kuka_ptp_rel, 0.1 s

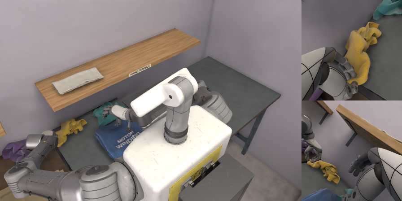R joints 44 47 -81 123 -20 -64 90, 577 -51 202, 47 18 -86, 81 31 50, 53, tips 13 16 134, 25 85 135, 7 85 135, -11 85 132. L joints 54 39 -77 63 71 -20 6, 784 230 15, 8 -6 -99, -83 55 -10, 11, tips 18 -42 130, 24 -68 133, 6 -72 133, -11 -72 131. Torso joints 812. Base. Camera -232 330 1139, 57 -47 -67, -64 -77 0

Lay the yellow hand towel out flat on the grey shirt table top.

R: GRIP(52.8)
L: PTP_REL {A1 -0.19, A2 -0.02, A3 0.21, A4 -0.02, A5 -0.15, A6 0.57, A7 -0.06}
L: GRIP(0.0)
L: SET_thumb({thumb_x 0.3, thumb_y -1.5, thumb_z -0.1})
L: SET_index({index_x -0.8, index_y 1.8, index_z 0.0})
L: SET_middle({middle_x 0.0, middle_y 1.6, middle_z -0.1})
L: SET_ring({ring_x 0.0, ring_y 1.4, ring_z 0.0})
